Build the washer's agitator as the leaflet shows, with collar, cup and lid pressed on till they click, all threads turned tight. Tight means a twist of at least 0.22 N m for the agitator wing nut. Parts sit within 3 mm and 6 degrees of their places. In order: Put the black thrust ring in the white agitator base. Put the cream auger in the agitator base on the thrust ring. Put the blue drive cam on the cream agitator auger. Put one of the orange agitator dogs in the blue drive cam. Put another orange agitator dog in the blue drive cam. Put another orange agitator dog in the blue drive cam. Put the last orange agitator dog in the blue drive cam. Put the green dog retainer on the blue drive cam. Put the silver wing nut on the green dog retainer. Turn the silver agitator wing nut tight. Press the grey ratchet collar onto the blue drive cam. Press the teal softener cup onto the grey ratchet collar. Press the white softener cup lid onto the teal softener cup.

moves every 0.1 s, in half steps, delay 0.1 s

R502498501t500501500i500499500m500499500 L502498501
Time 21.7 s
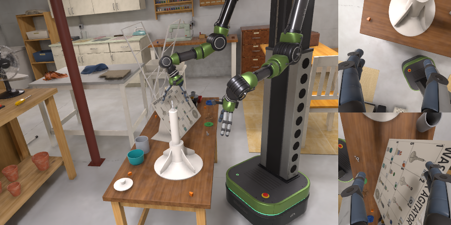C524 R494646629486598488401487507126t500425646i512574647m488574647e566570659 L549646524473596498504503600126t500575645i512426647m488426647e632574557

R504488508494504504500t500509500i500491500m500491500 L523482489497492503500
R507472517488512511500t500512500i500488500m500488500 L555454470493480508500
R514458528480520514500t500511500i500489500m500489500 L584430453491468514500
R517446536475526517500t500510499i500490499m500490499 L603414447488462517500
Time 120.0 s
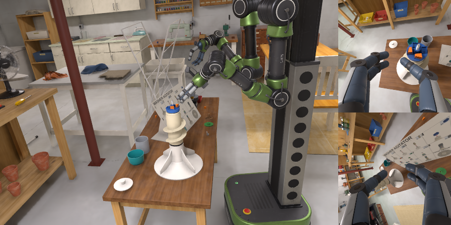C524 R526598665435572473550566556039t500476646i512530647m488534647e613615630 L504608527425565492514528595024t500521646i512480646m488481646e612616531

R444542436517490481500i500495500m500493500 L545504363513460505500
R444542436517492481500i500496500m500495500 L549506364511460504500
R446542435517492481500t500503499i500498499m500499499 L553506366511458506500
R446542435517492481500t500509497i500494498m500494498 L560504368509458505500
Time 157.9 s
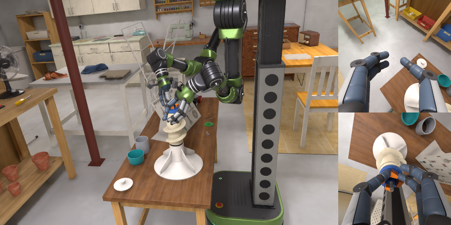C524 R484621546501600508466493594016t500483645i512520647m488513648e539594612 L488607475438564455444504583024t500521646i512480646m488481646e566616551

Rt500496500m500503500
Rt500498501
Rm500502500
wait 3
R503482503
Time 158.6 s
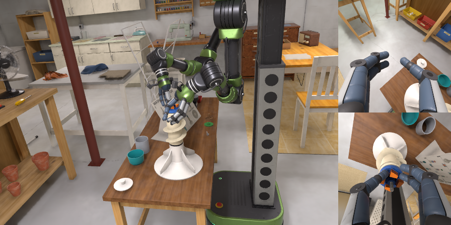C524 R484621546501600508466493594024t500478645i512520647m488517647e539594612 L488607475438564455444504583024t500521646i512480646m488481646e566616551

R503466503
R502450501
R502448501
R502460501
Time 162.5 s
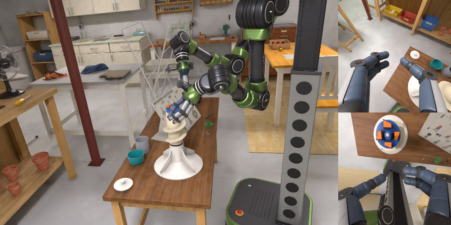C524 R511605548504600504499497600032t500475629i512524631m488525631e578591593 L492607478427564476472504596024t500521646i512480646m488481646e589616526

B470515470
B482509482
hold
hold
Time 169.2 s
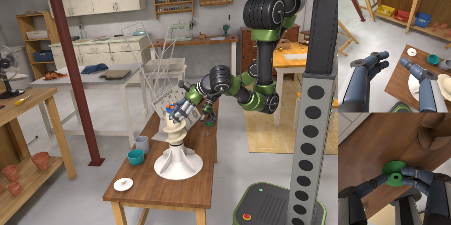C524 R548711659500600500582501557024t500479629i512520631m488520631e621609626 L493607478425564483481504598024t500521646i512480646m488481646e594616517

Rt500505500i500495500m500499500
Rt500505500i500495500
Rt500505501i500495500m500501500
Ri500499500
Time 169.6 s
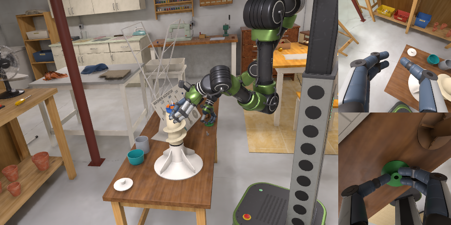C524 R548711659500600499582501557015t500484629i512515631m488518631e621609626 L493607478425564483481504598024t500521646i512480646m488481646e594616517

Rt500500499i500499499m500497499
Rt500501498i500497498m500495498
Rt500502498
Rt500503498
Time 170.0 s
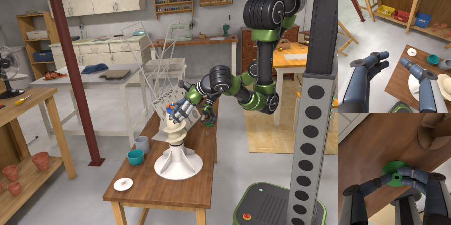C524 R548711658500600499582500557013t500486629i512513630m488518631e621609626 L493607478425564483481504598024t500521646i512480646m488481646e594616517

Rt500503499
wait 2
R497474490
R493446478500496500500
R484416454500492500500
R477398433500488500500
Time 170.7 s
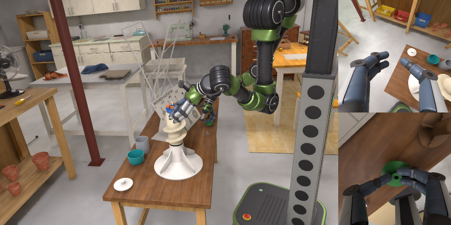C524 R547707657500600500582500558012t500486629i512513630m488518631e623610624 L493607479425564483481504598024t500521646i512480646m488481646e594616517

R470390416500486500500
R468386409500486500500
R465386405500484500500
R465388405500484500500
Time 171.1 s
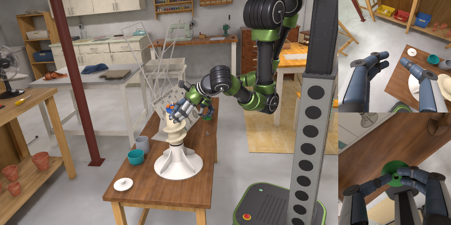C524 R543690644500600500577500563012t500486629i512513630m488518631e629613616 L493607478425564483481504598024t500521646i512480646m488481646e594616517

R464390403500484500500
R464390401498484499500
R463390398498482499500
R463392398498482499500
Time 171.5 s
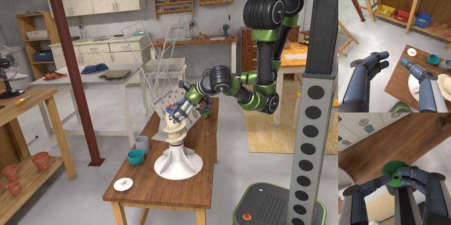C524 R537673629500600500571500570012t500486629i512513630m488518631e631614611 L493607478425564483481504598024t500521646i512480646m488481646e594616517

R461394398498482499500
R462398396498482499500
R462400394500482500500
R461402391500482500500
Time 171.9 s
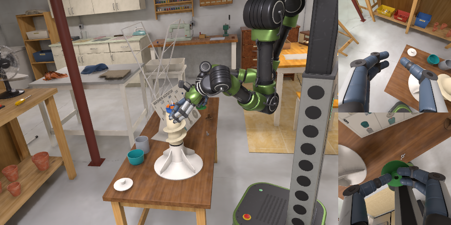C524 R531657613500600500564500577012t500486629i512513630m488518631e627613609 L493607478425564483481504598024t500521646i512480646m488481646e594616517

R459404391500482500500
R460406389498480499500
R459408386498480499500
R457410386498480499500
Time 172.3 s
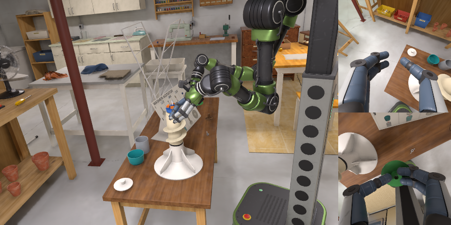C524 R525642596500600501556499583012t500486629i512513630m488518631e619610606 L493607478425564483481504598024t500521646i512480646m488481646e594616517

R456414383498480499500
R456418381500480500500
R456422377499478502500
R456426375499478502500
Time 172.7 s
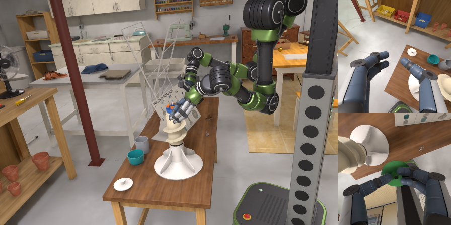C524 R518629577501600501547499588012t500486629i512513630m488518631e607605600 L493607478425564483481504598024t500521646i512480646m488481646e594616517

R454430374497478501500
R454434374498478499500
R455438379498478499500
R459444386500480500500
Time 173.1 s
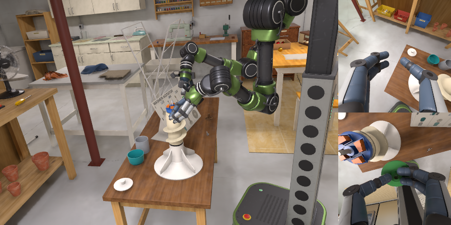C524 R510618558501600500536499593012t500486629i512513630m488518631e596597592 L493607478425564483481504598024t500521646i512480646m488481646e594616517

R469454407499484502500
R478466429499488502500
R489478458
hold
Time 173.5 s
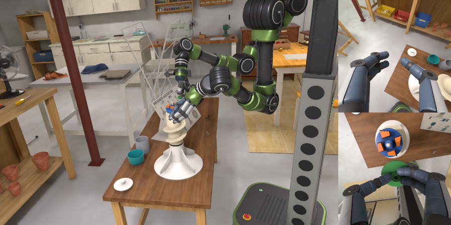C524 R505612543501600501527499596012t500486629i512513630m488518631e587588584 L492607478425564483481504598024t500521646i512480646m488481646e594616518

R500494494
hold
hold
hold
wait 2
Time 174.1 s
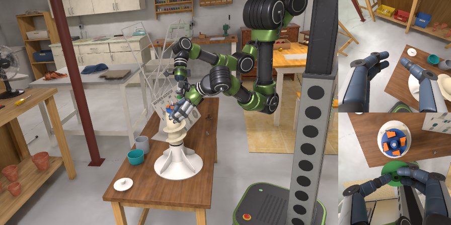C524 R504611541500600500527500596012t500486629i512513630m488518631e586587583 L493607478425564483481504598024t500521646i512480646m488481646e594616518

R506498502
hold
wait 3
R478502507
R454504516498500499500
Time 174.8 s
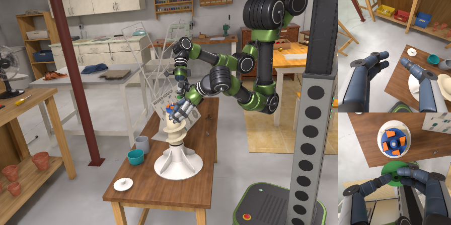C524 R505611542500600500527500596012t500486629i512513630m488518631e586587583 L493607478425564483481504598024t500521646i512480646m488481646e594616518

R433506521
R428508524
R440510520
R459514515500500500500
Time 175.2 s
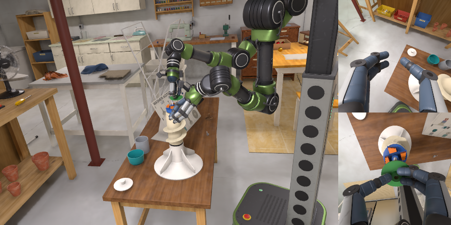C524 R494612544501600500527500596012t500486629i512513630m488518631e580581583 L492607478425564483481504598024t500521646i512480646m488481646e594616518

R480516508
R492516504
R501516503
R502516501
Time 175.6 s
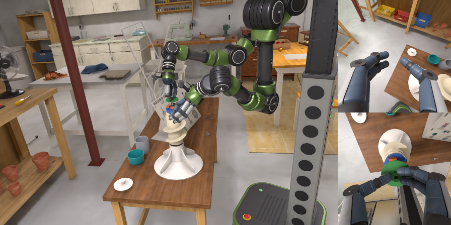C524 R490615546502600500527500596012t500486629i512513630m488518631e576576584 L493607478425564483481504598024t500521646i512480646m488481646e594616518

R502520501
R502522501
R504524501
R504524501
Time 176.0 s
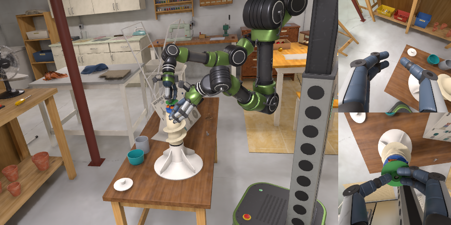C524 R490618546501600500527500596012t500486629i512513630m488518631e577577584 L493607478425564483481504598024t500521646i512480646m488481646e594616518

hold
hold
R504502501
hold
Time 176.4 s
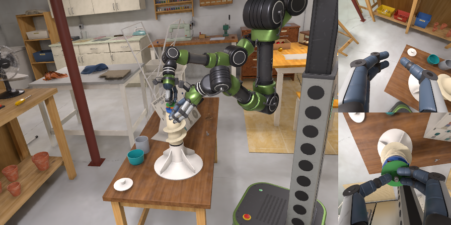C524 R490621546501600500527500596012t500486629i512513630m488518631e577577584 L493607478425564483481504598024t500521646i512480646m488481646e594616518

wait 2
Rt500502499i500499499m500498499
Rt500500499i500499500m500499500
Rt500498500i500502500m500502500
Rt500497500i500503500m500503500
Rt500496500i500505500m500505500
Rt500492500i500509500m500507500
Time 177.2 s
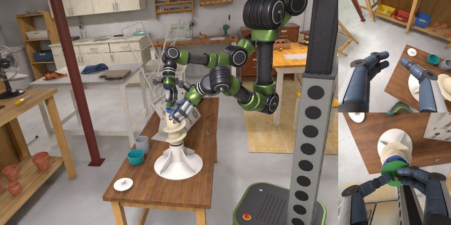C524 R490621546501600500527500596015t500484629i512514630m488519631e577578584 L493607478425564483481504598024t500521646i512480646m488481646e594616518

Rm500504500
Ri500505500m500501500
hold
Rt500499501
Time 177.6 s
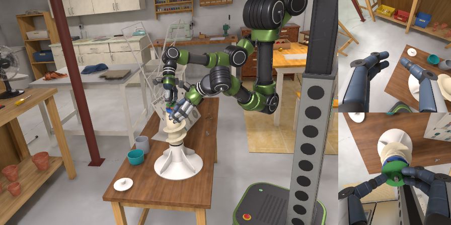C524 R490621546501600500527500596029t500477629i512522631m488524631e577578584 L493607478425564483481504598024t500521646i512480646m488481646e594616518

R503490499
R503474499
R503458499
R504446501
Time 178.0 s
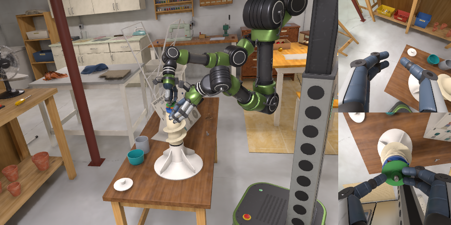C524 R490620546501600500527500596030t500476630i512523631m488523631e577577584 L493607478425564483481504598024t500521646i512480646m488481646e594616518

R504452501
R504468501
hold
hold
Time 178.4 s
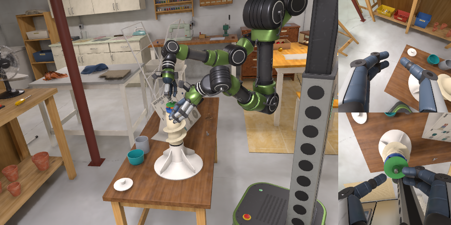C524 R490613546501600500527500596030t500476630i512523631m488523631e576576584 L493607478425564483481504598024t500521646i512480646m488481646e594616518

hold
hold
R526468524497510501500t500501500
R549444549495520502500i500499500m500499500
R572450580495530502500
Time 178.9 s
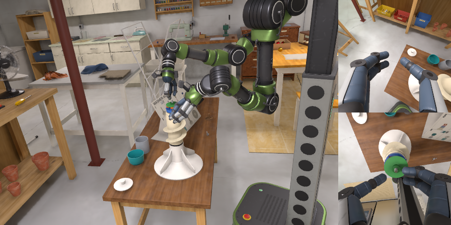C524 R491612546501600499527500596030t500476630i512523631m488523631e577576584 L492607478425564483481504598024t500521646i512480646m488481646e594616518

R583482598495534502500
R584522605497536501500
R580554606498536499500
R574578599499536497500
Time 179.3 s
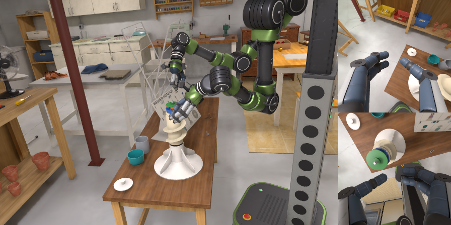C524 R501607559499600496543504590028t500477630i512522630m488522631e586589591 L493607478425564483481504598024t500521646i512480646m488481646e594616518

R567592593501534498500
R564602585501534498500
R559608580503534499500
R556614576501534498500
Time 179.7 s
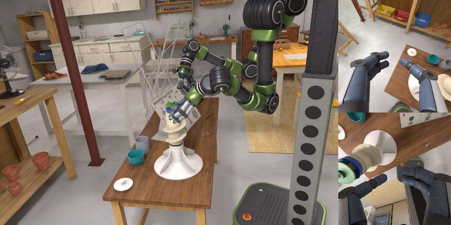C524 R511620575499600496559504580028t500477630i512522630m488522631e601602598 L493607478425564483481504598024t500521646i512480646m488481646e594616517

R553618573503532499500
R552620571502532501500
R550620570502532501500
R550620570502532501500
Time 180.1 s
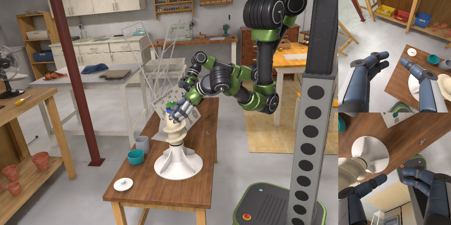C524 R519638586499600497573503569028t500477630i512522630m488522631e615609602 L493607478425564483481504598024t500521646i512480646m488481646e594616517

R549620568503530499500
R549622568504530499500
R549622568504530499500
R548622569502532501500
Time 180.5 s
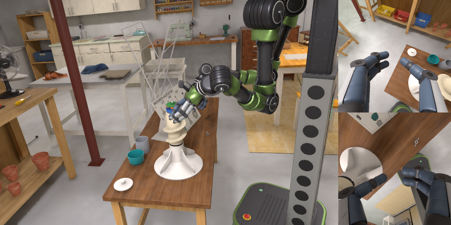C524 R526657597499600498583502555028t500477630i512522630m488522631e627613604 L493607478425564483481504598024t500521646i512480646m488481646e594616517

R548620569502532501500
R548622569502532501500
R547622567503530499500
R546616564503530499500
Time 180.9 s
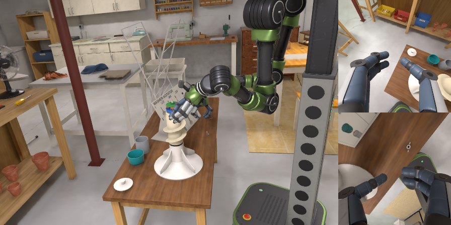C524 R533677608499600499591501540028t500477630i512522630m488522631e635615605 L493607478425564483481504598024t500521646i512480646m488481646e594616517

R541608559503526499500
R534588550502522501500
R526566536502516501500
R516538522
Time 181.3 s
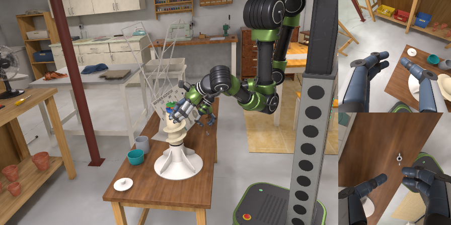C524 R539694618500600500596500526028t500477630i512522630m488522631e638615606 L493607478425564483481504598024t500521646i512480646m488481646e594616517

hold
hold
hold
hold
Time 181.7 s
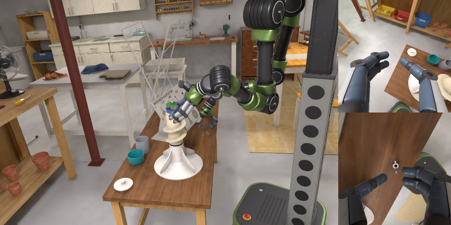C524 R541699621500600500597500522028t500477630i512522630m488522631e638615606 L493607478425564483481504598024t500521646i512480646m488481646e594616517

R503500499
hold
R502514501
R504538501
R503556503
R503560503
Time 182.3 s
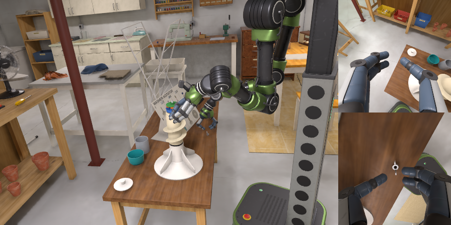C524 R541702621500600500597500523028t500477630i512522630m488522631e637615606 L493607478425564483481504598024t500521646i512480646m488481646e594616517

R504552501
R504540501
R502526501
hold
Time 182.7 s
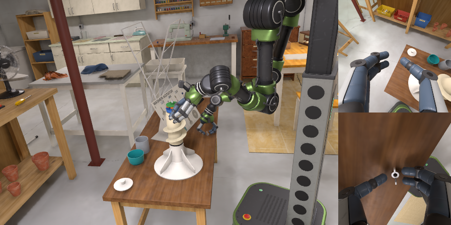C524 R541710621500600500597500522028t500477630i512522630m488522631e633614607 L493607478425564483481504598024t500521646i512480646m488481646e594616517

hold
R503500499
hold
hold
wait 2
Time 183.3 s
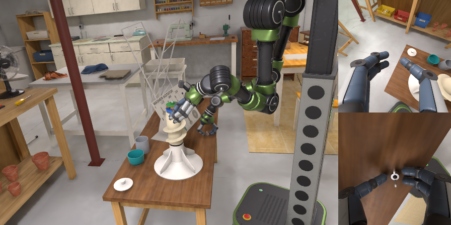C524 R542712621500600500597500522028t500477630i512522630m488522631e633614608 L493607478425564483481504598024t500521646i512480646m488481646e594616517

hold
R500500500
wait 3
Rt500505500i500496500m500496500
Ri500495500m500495500
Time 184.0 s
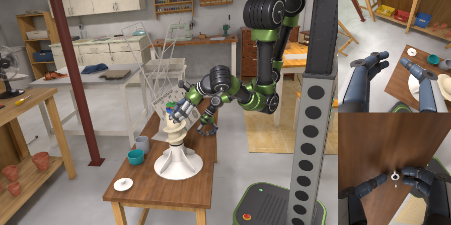C524 R541712621500600500597500522028t500477630i512522630m488522631e632614608 L493607478425564483481504598024t500521646i512480646m488481646e594616517

Rt500505500i500495500m500495500
Rt500505500i500495500m500495500
Rt500505500i500495500m500495500
Rt500505500i500495500m500495500
